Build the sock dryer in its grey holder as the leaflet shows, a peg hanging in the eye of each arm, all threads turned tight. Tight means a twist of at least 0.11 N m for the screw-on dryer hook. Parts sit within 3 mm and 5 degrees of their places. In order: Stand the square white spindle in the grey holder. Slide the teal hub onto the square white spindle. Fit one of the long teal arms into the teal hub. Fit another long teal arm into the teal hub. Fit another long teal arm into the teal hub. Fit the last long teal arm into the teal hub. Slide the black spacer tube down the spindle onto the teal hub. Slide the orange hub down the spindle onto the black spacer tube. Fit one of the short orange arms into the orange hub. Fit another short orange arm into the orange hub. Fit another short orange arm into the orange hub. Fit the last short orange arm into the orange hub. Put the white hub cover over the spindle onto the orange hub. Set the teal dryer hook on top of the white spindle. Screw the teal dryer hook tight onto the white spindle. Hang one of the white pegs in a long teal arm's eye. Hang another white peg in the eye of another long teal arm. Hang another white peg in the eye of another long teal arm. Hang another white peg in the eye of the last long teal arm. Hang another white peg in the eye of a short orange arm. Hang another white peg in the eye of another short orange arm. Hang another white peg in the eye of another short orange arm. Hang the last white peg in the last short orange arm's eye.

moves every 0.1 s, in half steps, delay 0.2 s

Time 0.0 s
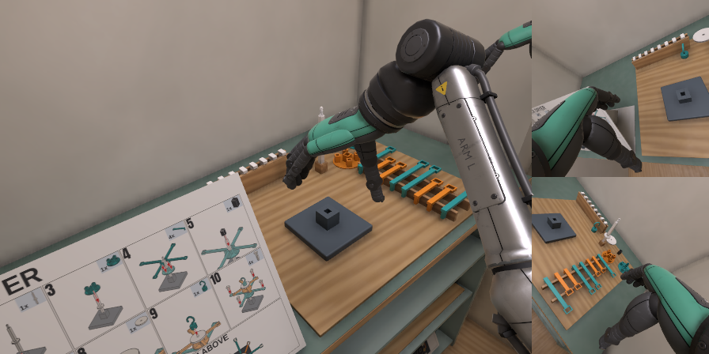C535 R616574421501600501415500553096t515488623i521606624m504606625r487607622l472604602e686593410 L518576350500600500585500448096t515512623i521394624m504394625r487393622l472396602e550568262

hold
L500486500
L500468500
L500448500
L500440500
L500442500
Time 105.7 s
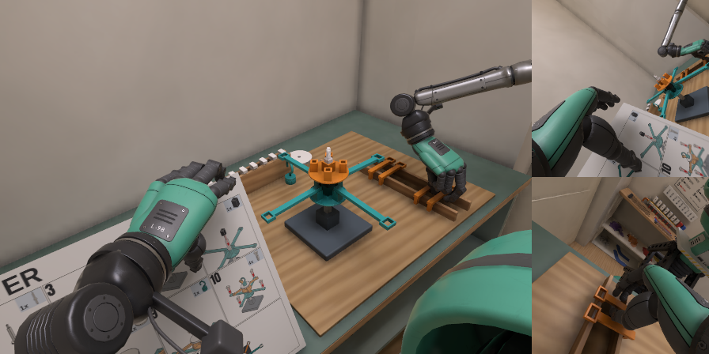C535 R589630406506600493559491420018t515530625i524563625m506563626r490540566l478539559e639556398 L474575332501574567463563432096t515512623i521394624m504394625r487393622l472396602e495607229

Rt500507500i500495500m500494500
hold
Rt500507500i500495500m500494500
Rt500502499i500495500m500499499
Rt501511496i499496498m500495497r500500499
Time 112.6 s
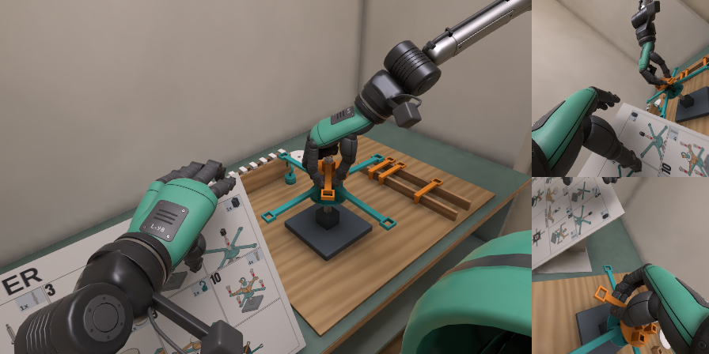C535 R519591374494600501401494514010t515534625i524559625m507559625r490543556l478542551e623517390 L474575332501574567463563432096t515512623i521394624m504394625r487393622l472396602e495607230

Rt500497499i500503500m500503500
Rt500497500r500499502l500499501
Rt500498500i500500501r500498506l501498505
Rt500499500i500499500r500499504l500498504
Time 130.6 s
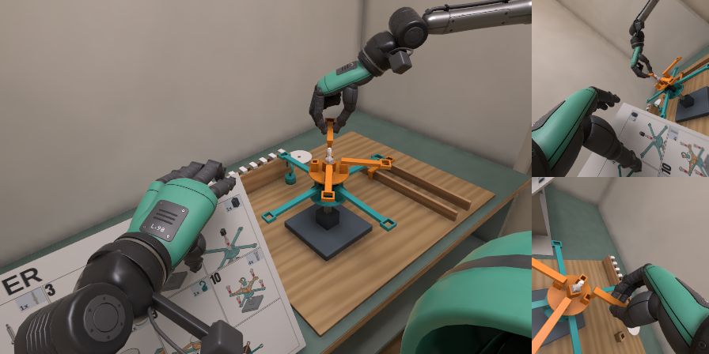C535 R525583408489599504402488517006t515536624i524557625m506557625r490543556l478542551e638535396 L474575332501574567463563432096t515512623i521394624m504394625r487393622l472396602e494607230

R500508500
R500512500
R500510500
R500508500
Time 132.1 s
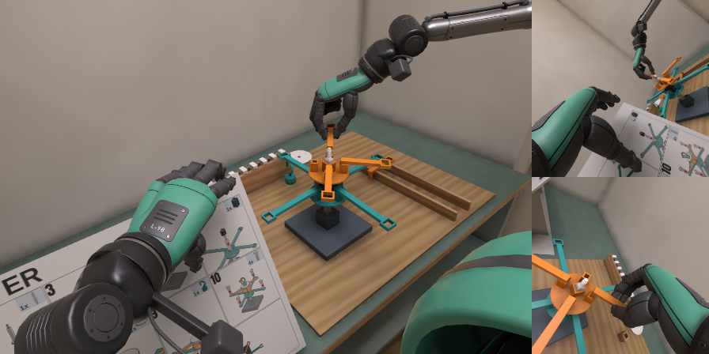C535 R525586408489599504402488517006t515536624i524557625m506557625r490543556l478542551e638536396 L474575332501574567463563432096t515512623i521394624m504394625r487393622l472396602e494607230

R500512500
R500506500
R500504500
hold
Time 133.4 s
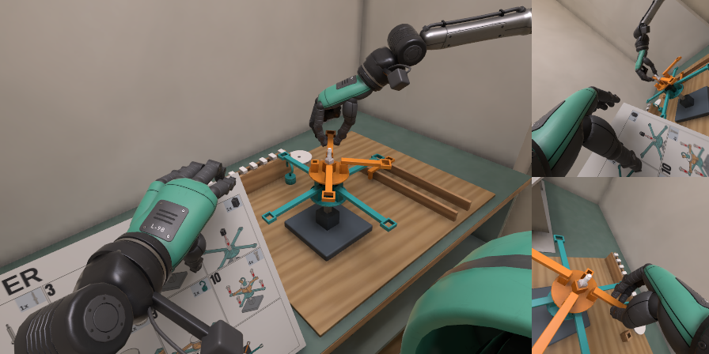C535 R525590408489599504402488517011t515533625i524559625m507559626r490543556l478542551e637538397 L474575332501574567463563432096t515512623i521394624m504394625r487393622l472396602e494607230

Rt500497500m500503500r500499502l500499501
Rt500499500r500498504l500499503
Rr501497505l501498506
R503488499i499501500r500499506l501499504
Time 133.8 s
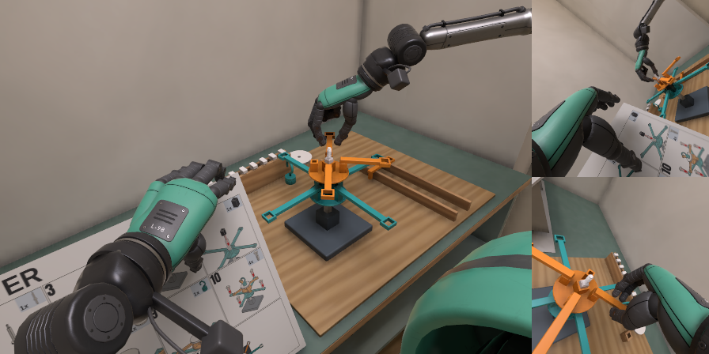C535 R525590408489599504402488517017t515530625i524562625m507562626r490542557l478541551e637538397 L474575332501574567463563432096t515512623i521394624m504394625r487393622l472396602e494607230

R503468499r500500503
R511458505500504500500r500500502l500500502
R525464520500514500500r500500502e522482490
R549482538501528498500r500499503
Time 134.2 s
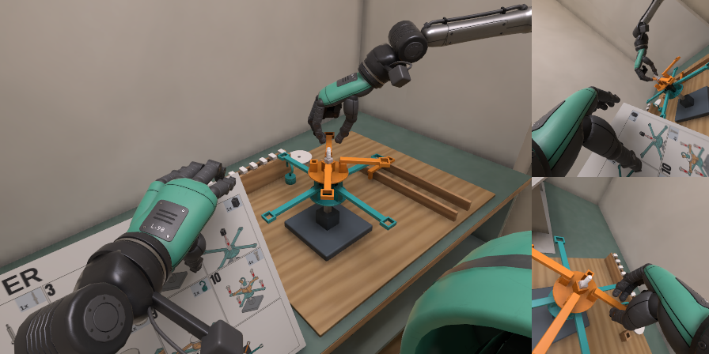C535 R525586408489599504402488517018t515530625i524563625m507563626r490541562l478540556e639537396 L474575332501574567463563432096t515512623i521394624m504394625r487393622l472396602e494607230

R571502556499540497500r500500502l500500502
R582524565499546497500r500500502
R582538567499548497500
R577552564499544497500
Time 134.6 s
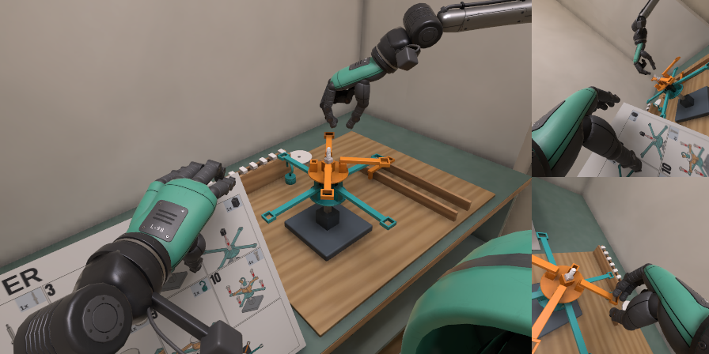C535 R538585418491599506410489541018t515530625i523563625m507563626r490540565l478540558e648537393 L474575332501574567463563432096t515512623i521394624m504394625r487393622l472396602e495607230

R570566557499538497500l501499501e540526487
R564576551498534499500e533526489
R560582548498532499500e523524493
R557586545499530497500
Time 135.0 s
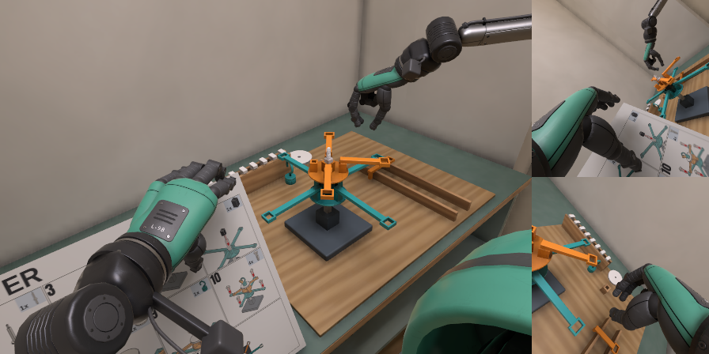C535 R552597430493600507424490565018t515530625i523563625m507563626r490540566l479539560e656542391 L474575332501574567463563432096t515512623i521394624m504394625r487393622l472396602e495607230

R555586544501530498500
R544580535501526498500
R527568521500516500500
R510550507
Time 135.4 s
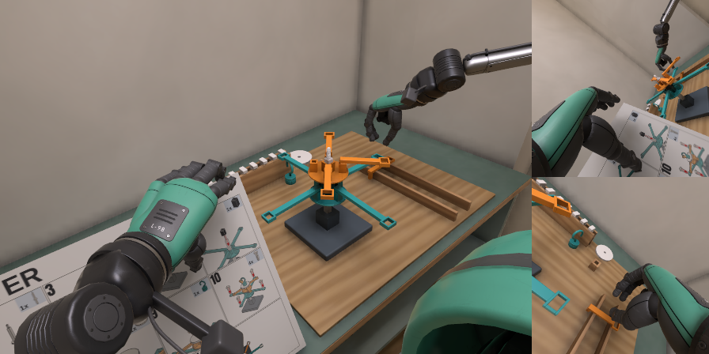C535 R562612438495600507438492578018t515530625i523563625m507563626r490540566l479539560e659547390 L474575332501574567463563432096t515512623i521394624m504394625r487393622l472396602e495607230

R504530501
R500514500
R500506500
R500504500500502500500
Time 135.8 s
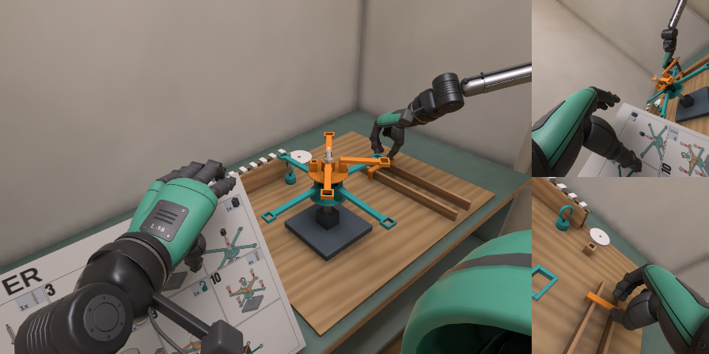C535 R565621440495600507441492580018t515530625i523563625m507563626r490540566l479539560e658549390 L474575332501574567463563432096t515512623i521394624m504394625r487393622l472396602e495607230

hold
hold
hold
R497514501500496500500
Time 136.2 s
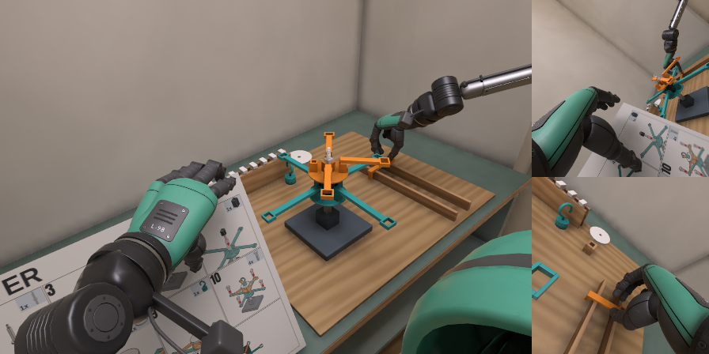C535 R565622440496600507442492581018t515530625i523563625m507563626r490540566l479539560e658550391 L474575332501574567463563432096t515512623i521394624m504394625r487393622l472396602e495607230

R494530505500494500500
R496538505e482502509
R497532503500498500500
R499518502
R500506500
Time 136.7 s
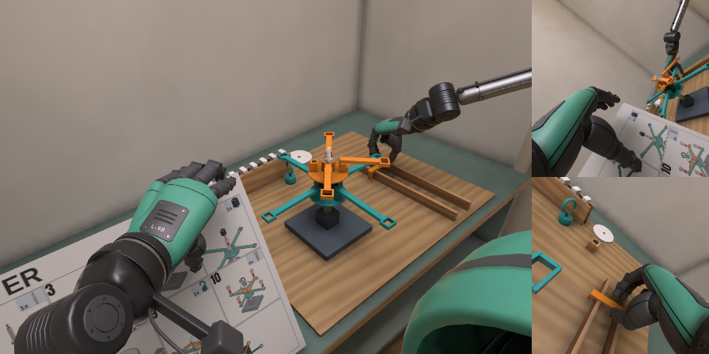C535 R564628441496600507440492579018t515530625i523563625m507563626r490540566l479539560e655550392 L474575332501574567463563432096t515512623i521394624m504394625r487393622l472396602e495607230

hold
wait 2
Rt500506500i500495500m500494500
hold
Rt500506500i500495500m500494500
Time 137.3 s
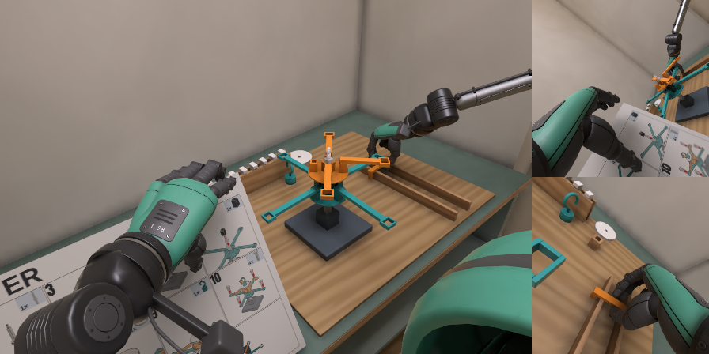C535 R564629441495600507440492579018t515530625i523563625m507563626r490540566l479539560e655550392 L474575332501574567463563432096t515512623i521394624m504394625r487393622l472396602e495607230

Rt500502500i500494500m500498500
Rt501507498i500497499m499496498
Rt502517494i499493497m499492496r500500497l500500498
Rt503526489i498490495m499488493l501500497
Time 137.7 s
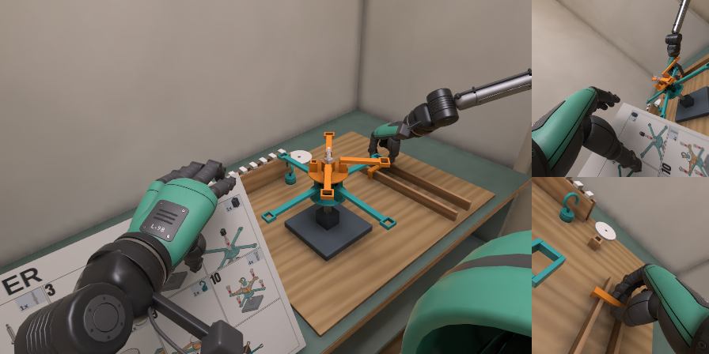C535 R564629441495600507440492579009t515534625i524558626m507558626r490540566l479539560e655550392 L474575332501574567463563432096t515512623i521394624m504394625r487393622l472396602e495607230

Rt503527488i497488495m499487493r500500497
R500488500i497487495r500500497l501501497
R500466500t502525489r500500497
R500444500500498500500l500500498
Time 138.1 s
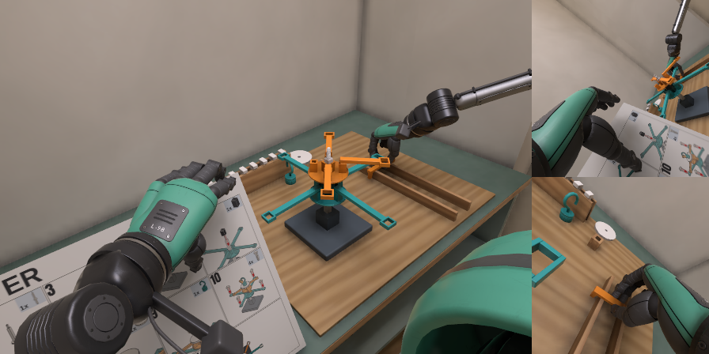C535 R564629441495600507440492579006t515537624i523558625m506557625r490540563l479539557e655550392 L474575332501574567463563432096t515512623i521394624m504394625r487393622l472396602e495607230

R500434500500494500500r500500497l500500498
R498426499500490500500
R496412499500484500500r500501497l500501498
R488408492500474500500
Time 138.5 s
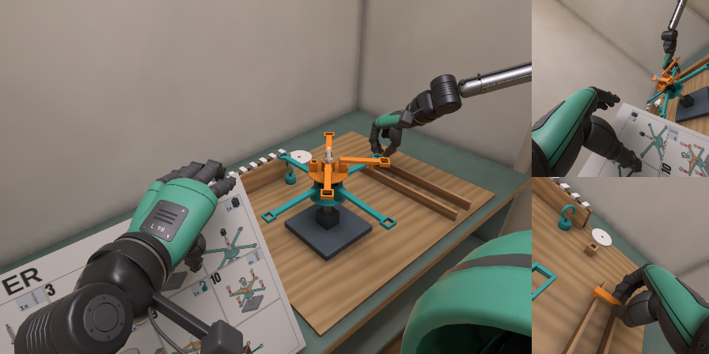C535 R564619441495600507438492578006t515537624i523558625m506557625r490540560l479540554e659548390 L474575332501574567463563432096t515512623i521394624m504394625r487393622l472396602e495607230

R474414482500460500500e504476495 Le499500502
R458426468501446498500r500501498l500501498e489474503
R443432455501434498500e474476511
R431438445501424498500e459480519
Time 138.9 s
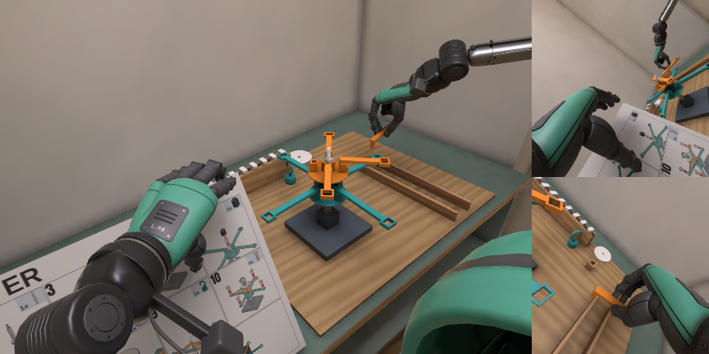C535 R560601438494600506422492563006t515537624i523558625m506557625r490541558l479540552e660544389 L474575332501574567463563432096t515512623i521394624m504394625r487393622l472396602e495607230

R426440443501422498500m500487494r499502499
R424442441498422499500
R422450440498422499500
R425458439498420499500
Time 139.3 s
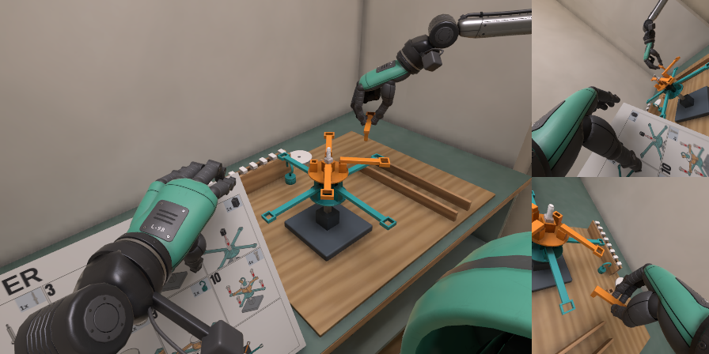C535 R547589427493600503402493516006t515537624i523558625m507557625r490542556l478541551e650540393 L474575332501574567463563432096t515512623i521394624m504394625r487393622l472396602e494607230

R424468441501420498500e401492523
R426476441501422498500
R426484441502422501500
R429494440500422500500
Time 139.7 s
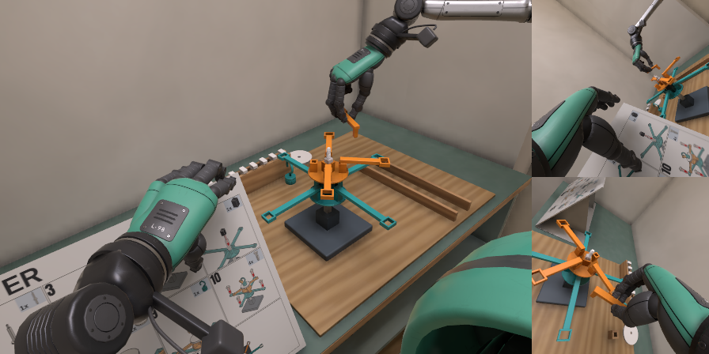C535 R532581415494600499408494462006t515537624i523558625m507558626r490543556l478541551e630539398 L474575332501574567463563432096t515512623i521394624m504394625r487393622l472396602e494607230

R428498442502422501500e369506489
R428500442502422501500e362504474
R427500444503424499500e349506455
R434506448503432499500e357510443
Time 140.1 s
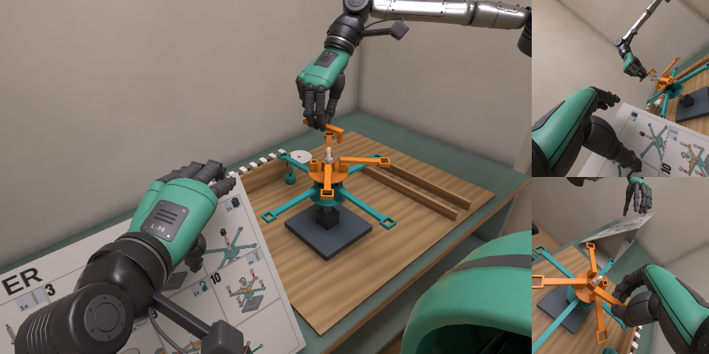C535 R517579404495600497441494420006t515537624i523558625m507558626r490543556l478541551e604540396 L474575332501574567463562431096t515512623i521394624m504394625r487393622l472396602e495607230

R448510459503446499500e381510438
R469514473502464501500e424510453
R487516488e465508479
R500514500
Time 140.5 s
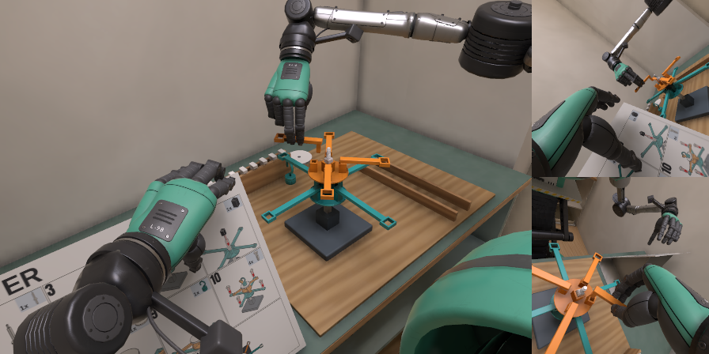C535 R505581394497600495480495402006t515537624i523558625m507558626r490543556l478541551e580543385 L474575332501574567463563432096t515512623i521394624m504394625r487393622l472396602e495607230

R503508503
R502504501
hold
hold
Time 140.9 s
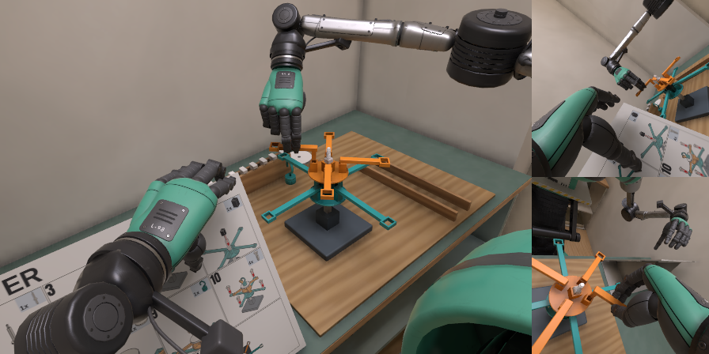C535 R505583393497600496484495401006t515537624i523558625m507558626r490543556l478541551e580543385 L474575332501574567463563432096t515512623i521394624m504394625r487393622l472396602e495607230

hold
hold
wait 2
R498502506492498498500
R496506511487496496500
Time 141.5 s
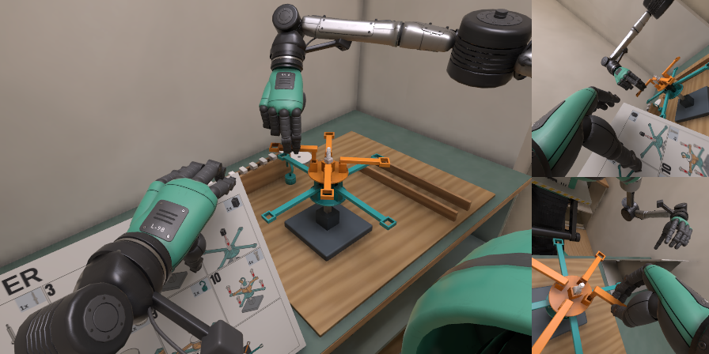C535 R504583393497600496484495401006t515537624i523558625m507558626r490543556l478541551e580543385 L474575332501574567463563432096t515512623i521394624m504394625r487393622l472396602e495607230

R498508508487496496500
R497506501
R501508498
R503510499
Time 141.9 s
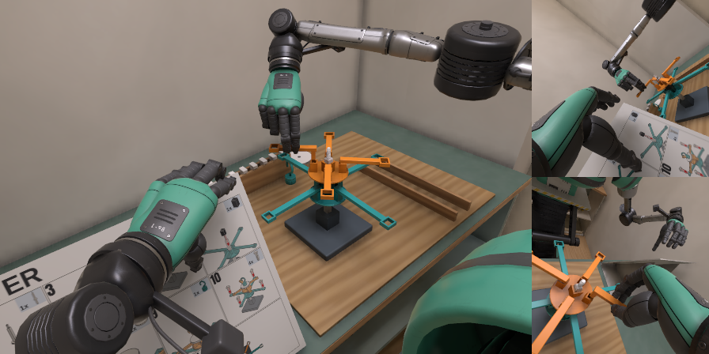C535 R504584395499599488486488402006t515537624i523558625m507558626r490543556l478541551e570546377 L474575332501574567463563432096t515512623i521394624m504394625r487393622l472396602e495607230

R504510501
R501508503
R500504500
hold
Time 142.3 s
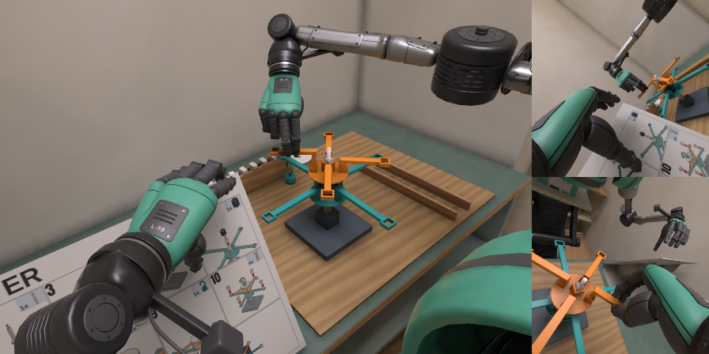C535 R504586395499599488486488402006t515537624i523558625m507558626r490543556l478541551e571547378 L474575332501574567463563432096t515512623i521394624m504394625r487393622l472396602e495607230

hold
hold
hold
hold
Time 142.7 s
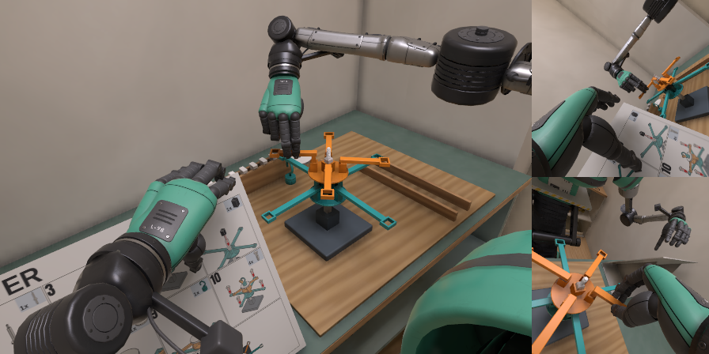C535 R504587394499599488486488402006t515537624i523558625m507558626r490543556l478541551e572547379 L474575332501574567463563432096t515512623i521394624m504394625r487393622l472396602e495607230

R500510500
R500518500
R500520500
R500514500
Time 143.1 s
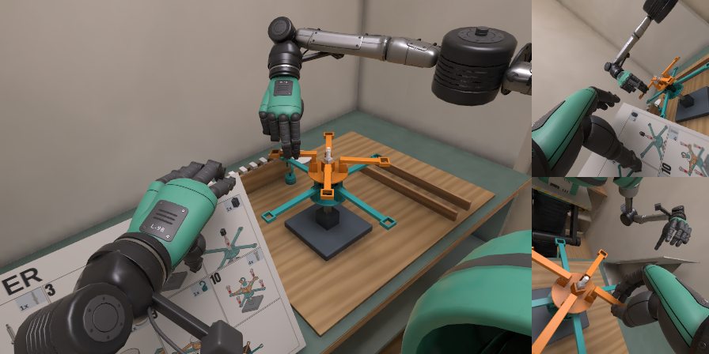C535 R504588394499599488486488402006t515537624i523558625m507558626r490543556l478541551e572548379 L474575332501574567463563432096t515512623i521394624m504394625r487393622l472396602e495607230

R500508500
R500504500
hold
hold
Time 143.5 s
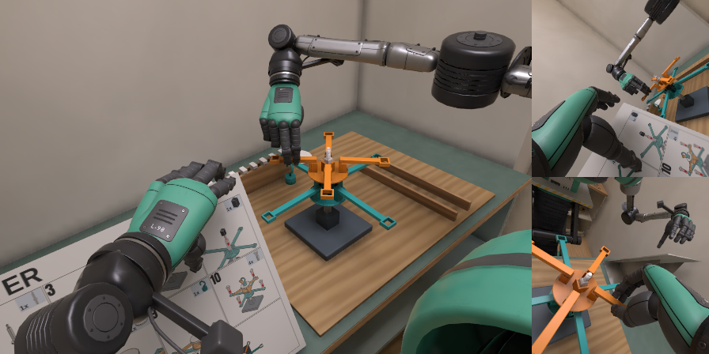C535 R504590395499599488486488402006t515537624i523558625m507558626r490543556l478541551e572549379 L474575332501574567463563432096t515512623i521394624m504394625r487393622l472396602e495607230

hold
Rt501513496i499493498m499493497
Rt500499500i500499500m500499500
Ri500501500m500501500
Rt500499500i500502500m500502500
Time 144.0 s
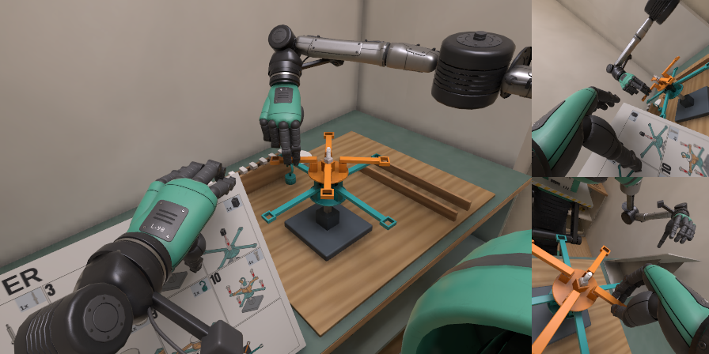C535 R504591395499599488486488402008t515535625i523558626m507558626r490543556l478541551e572549379 L474575332501574567463563432096t515512623i521394624m504394625r487393622l472396602e495607230

Rt500499500i500503500m500503500
Rt500498500i500503500m500503500
Rt500496500i500504500m500504500r500499504l500500502
Ri500502500l500499503
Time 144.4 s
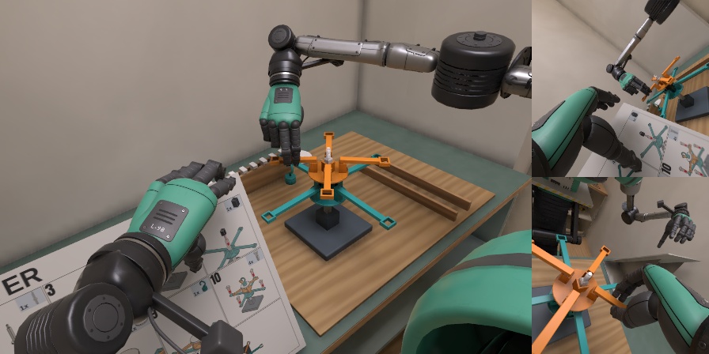C535 R504591395499599488486488402013t515533625i523561626m507561626r490543556l478541551e572549379 L474575332501574567463563432096t515512623i521394624m504394625r487393622l472396602e495607230

Rm499501499r500498507l501498506
Rr500500504l500499503
R500490500r500501503
R501472503r500500502l500500502
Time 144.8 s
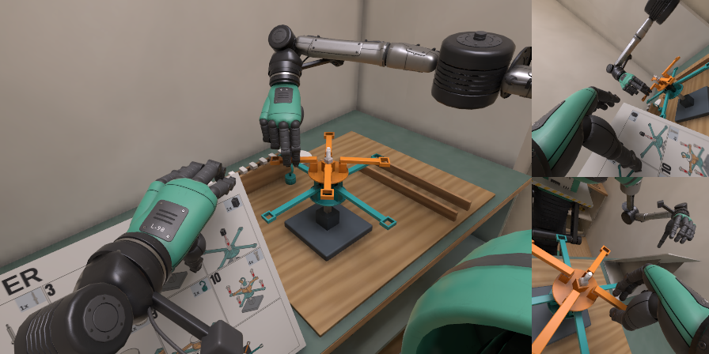C535 R504591395499599488486488402018t515530625i523563626m507563625r490541562l478540556e572549379 L474575332501574567463563432096t515512623i521394624m504394625r487393622l472396602e495607230

R501460503r500500502
R500460500
R501470498r500499501l501500502
Rr500499501
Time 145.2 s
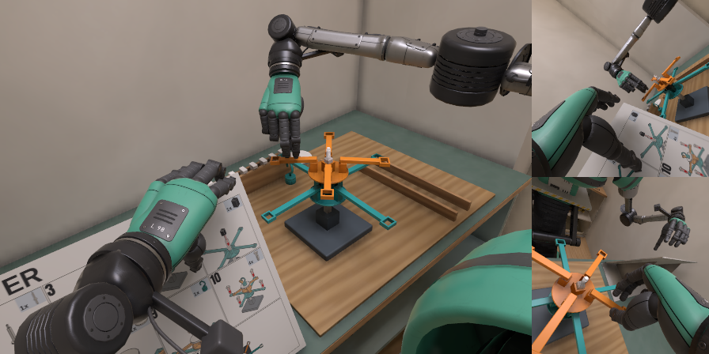C535 R504584395499599488486488402018t515530625i523563626m506563625r490542564l478540558e569546376 L474575332501574567463563432096t515512623i521394624m504394625r487393622l472396602e495607230

hold
Rr500499501
R500500500
hold
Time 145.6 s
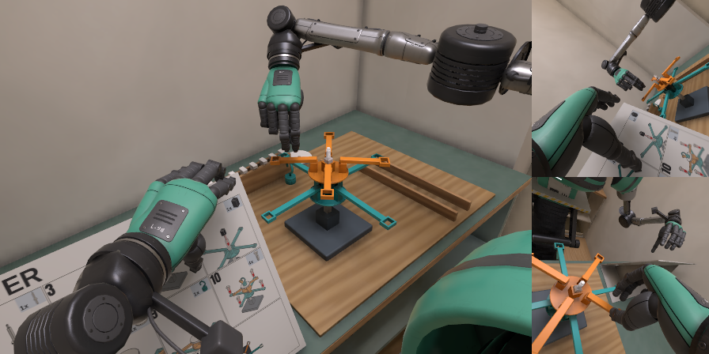C535 R504582395499599488486488402018t515530625i523563626m506563625r490541565l479540559e569546375 L474575332501574567463563432096t515512623i521394624m504394625r487393622l472396602e495607230

hold
R500498500
hold
Re503502505 L500498500e492502500
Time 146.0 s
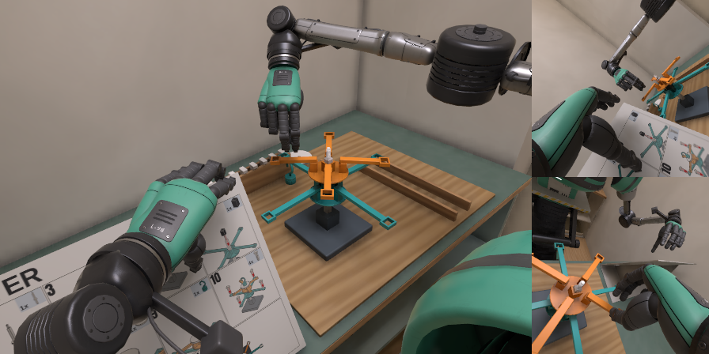C535 R504582395499599488486488402018t515530625i523563626m506563625r490540566l479540559e568546375 L474575332501574567463563432096t515512623i521394624m504394625r487393622l472396602e495607230

Re512504516 Le487504500
Re516506522
Re514506521 Le486510504
R500498500500502500500e513508519 L502498501e486512506
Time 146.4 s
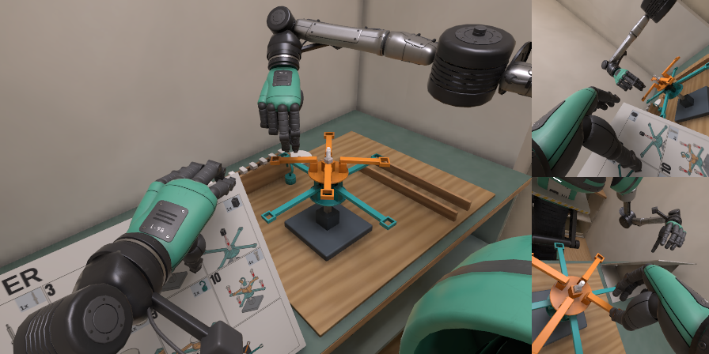C535 R504582395499599489486489402018t515530625i523563626m506563625r490540566l479540559e570546377 L474575332501574567463563432096t515512623i521394624m504394625r487393622l472396602e493608230

Re511512518 Le484512505
Re510510516 Le484512505
Re508512515 Le484512505
Re507512513 Le484512505
